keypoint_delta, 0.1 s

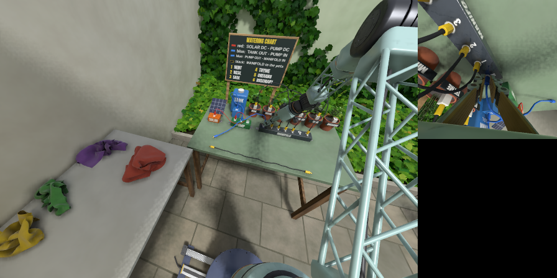R 454 706 840, -33 84 43, -80 0 -61, 14. Base. Camera 782, 0 73 69, 100 0 0

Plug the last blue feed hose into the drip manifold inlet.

R500510500489500491511500509 B500500500
